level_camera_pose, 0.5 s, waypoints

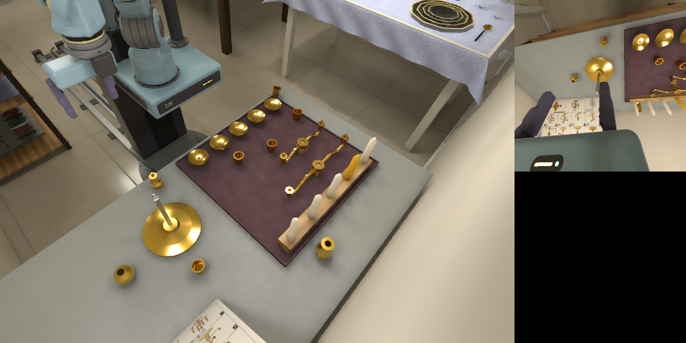R -284 364 442, -4 100 -4, 67 6 74, 72. Camera 684, 2 82 58, 100 -2 0
R429591360496600496567506574072

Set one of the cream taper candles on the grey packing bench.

R428606333475590464533543584072
